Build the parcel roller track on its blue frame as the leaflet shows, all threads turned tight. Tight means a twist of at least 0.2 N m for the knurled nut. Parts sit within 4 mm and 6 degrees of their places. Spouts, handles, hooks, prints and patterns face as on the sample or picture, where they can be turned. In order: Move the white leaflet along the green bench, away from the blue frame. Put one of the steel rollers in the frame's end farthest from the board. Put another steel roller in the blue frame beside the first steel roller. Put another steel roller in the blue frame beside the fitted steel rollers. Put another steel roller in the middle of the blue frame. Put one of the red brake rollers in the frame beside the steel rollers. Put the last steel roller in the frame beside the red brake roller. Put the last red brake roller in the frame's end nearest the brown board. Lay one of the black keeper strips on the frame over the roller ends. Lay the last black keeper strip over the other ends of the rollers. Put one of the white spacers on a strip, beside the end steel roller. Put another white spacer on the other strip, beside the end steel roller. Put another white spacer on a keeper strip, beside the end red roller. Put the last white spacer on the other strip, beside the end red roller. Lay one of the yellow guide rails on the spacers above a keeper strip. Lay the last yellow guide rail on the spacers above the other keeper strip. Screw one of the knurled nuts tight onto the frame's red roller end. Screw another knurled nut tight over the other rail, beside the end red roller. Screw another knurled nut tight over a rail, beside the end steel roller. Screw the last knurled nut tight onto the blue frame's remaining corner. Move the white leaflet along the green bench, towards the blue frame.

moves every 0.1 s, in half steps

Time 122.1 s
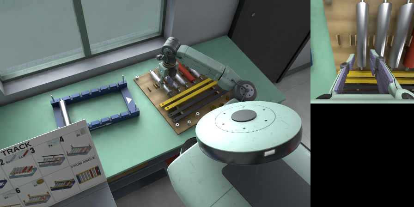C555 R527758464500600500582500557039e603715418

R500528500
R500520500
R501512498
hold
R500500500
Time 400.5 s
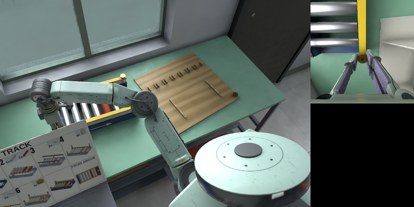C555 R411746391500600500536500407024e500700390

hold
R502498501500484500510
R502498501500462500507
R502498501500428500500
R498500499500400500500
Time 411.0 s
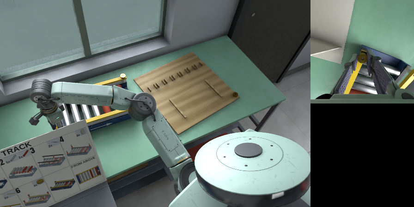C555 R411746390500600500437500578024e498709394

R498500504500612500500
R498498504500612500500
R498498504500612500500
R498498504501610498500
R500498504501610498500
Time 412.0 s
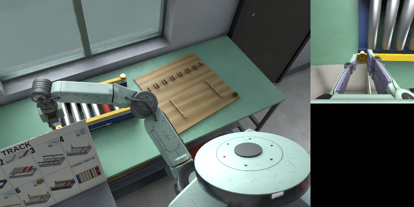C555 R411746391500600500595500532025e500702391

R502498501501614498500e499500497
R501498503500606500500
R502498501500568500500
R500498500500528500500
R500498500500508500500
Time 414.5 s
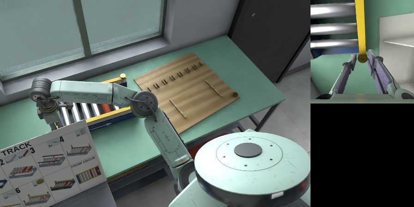C555 R410746391500600500533500406035e500700390

R502496501500454500500
R500498500502418501500
R500490500502432501500
R503478499500470500500
R516468504500486500500
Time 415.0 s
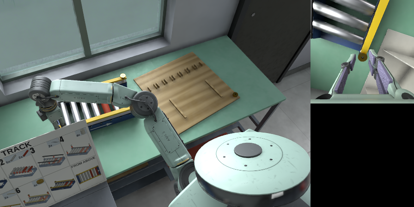C555 R411743391500600500569500427036e499700390

R534468512500484500500
R564474522500474500500
R593484527498468499500e585500550
R607494533498468499500e599516560
R611500535500470500500e603518553
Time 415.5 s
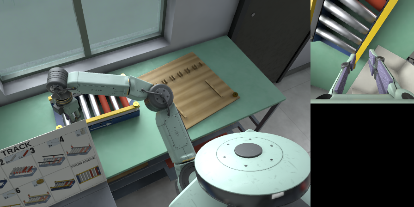C555 R428737396499600500583500444036e516699399

R613504536501468498500e608514542
R616506535499464497500
R615506536499462497500
R611506535498462499500
R613506536498462499500e608512510
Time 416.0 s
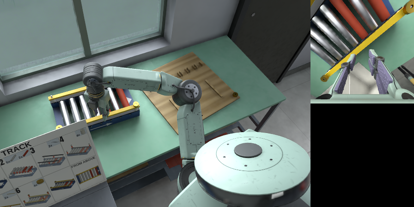C555 R457739405499600501596501473036e544703407

R613506536498462499500
R613508536499462497500
R613508536501462498500
R613506536501462498500e600526487
R613506536498462499500e598518478
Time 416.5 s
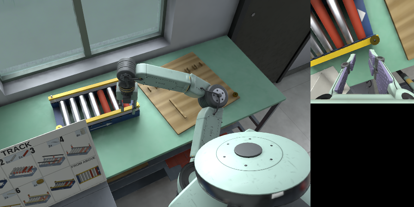C555 R485740414499600501600501506036e571708406

R613506536498462499500e600502463
R613506536500462500500e596502457
R611506535501462498500e590496450
R613506536501462498500e583504452
R609506534501462498500e576498447
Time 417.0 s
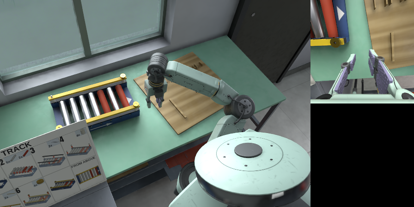C555 R514742423499600500592500539036e596710395

R613506536501462498500e572504445
R611506535501462498500e563496442
R609506534500462500500e557504446
R609506534500462500500e551498443
R611506535500462500500e543500448
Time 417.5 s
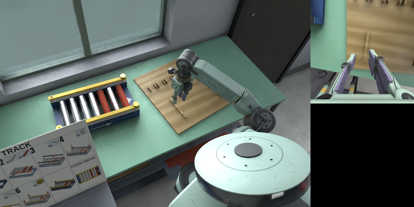C555 R540743431499600500576501564036e612711381

R613506536501462498500e537490446
R613506536501462498500e534502455
R611504535501462498500e526510468
R609506534501462498500e523502466
R613506536501462498500e519500471
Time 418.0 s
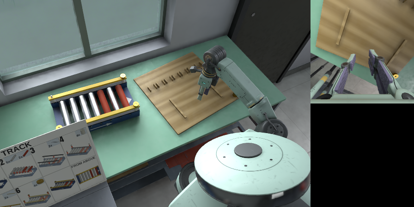C555 R571745441500600500548500588036e620711370

R611504535501462498500e514508482
R610508537500462500500e509502484
R610508537500462500500e503492486
R613508536503464499500
R609514534503466499500
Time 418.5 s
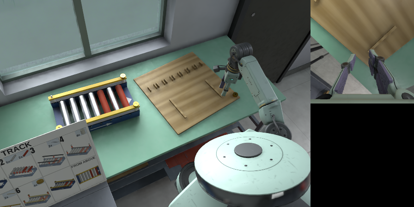C555 R600746450499600500517501598036e622711367

R596524531501468498500
R578530526501468498500
R555534518501476498500
R534538512501484498500
R516532509
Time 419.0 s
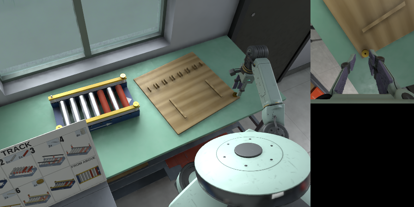C555 R618754456499600499494501600036e623717369

R505524504
R500512500
hold
hold
hold
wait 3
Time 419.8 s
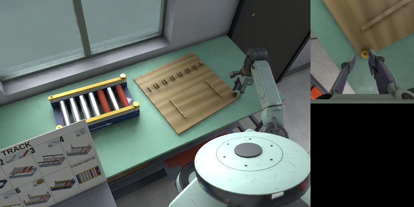C555 R619757456500600500493500600036e624719369

R499502502
hold
hold
hold
R498506506
R495512511
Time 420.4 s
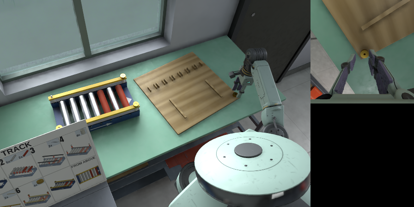C555 R619758456500600500493500600036e624719369

R496524509
R498530504
R500530500
R500522500
hold
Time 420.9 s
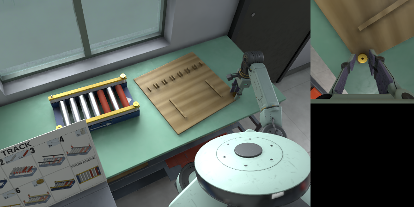C555 R618764458500600500494500600036e624722370

hold
hold
R500500500500500500478
hold
hold
hold
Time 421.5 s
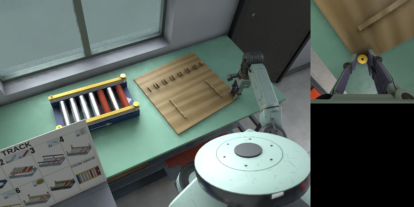C555 R618765458500600500494500600025e624722370

hold
hold
hold
hold
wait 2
R500492500
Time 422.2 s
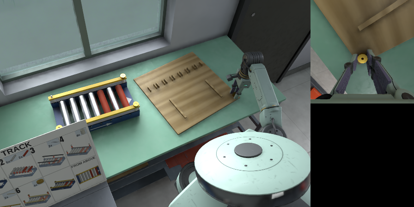C555 R618765458500600500494500600024e624722370

R500482500
R500470500
R500466500
R500472500
R500482500
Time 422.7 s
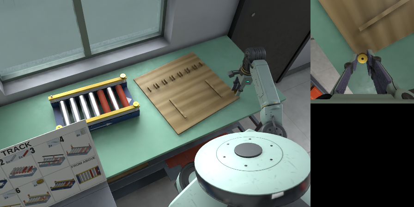C555 R618758458500600500494500600024e623719371

R500490500
hold
hold
hold
B505498504
B516495516
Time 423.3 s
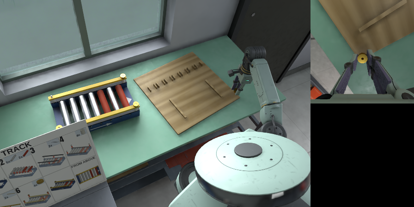C555 R618757458500600500493500600024e622718371

B531490531
B544486543
B550485548
B547486545
B536489536
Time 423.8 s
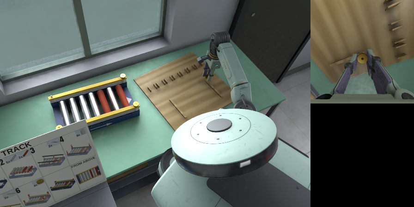C555 R580757482500600499478501598024e600718395

R501498498502500501500 B520493520
hold
hold
hold
hold
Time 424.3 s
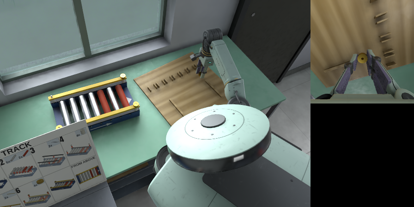C555 R575757485500600500476500597024e594719399

hold
hold
R500488500
R498472499
R492446497
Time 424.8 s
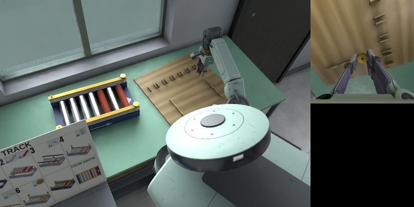C555 R575755485500600500476500597024e594717400

R480430494500496500500
R457436489500482500500
R435454482500468500500
R411472476500462500500
R394484473500462500500
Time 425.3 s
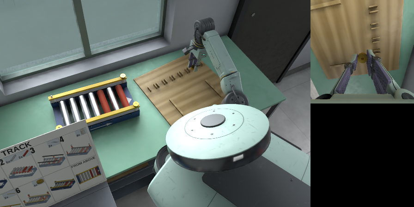C555 R559741481500600501456499590024e590711401

R385492469500462500500
R385496469499460502500
R385498469499460502500
R385500469499458502500
R385500469500458500500
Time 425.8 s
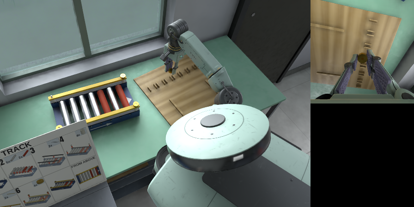C555 R530740473500600500427500569024e584710406

R389500470500458500500
R386500470499458502500
R389500470499460502500
R389500470500460500500
R386500470500458500500
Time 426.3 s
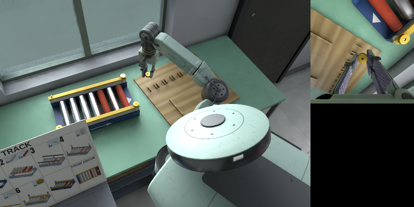C555 R501740465500600500407500538024e572710415

R388500471500458500500
R391500471499460502500
R387500469499460502500
R386500470500460500500
R386500470502458501500
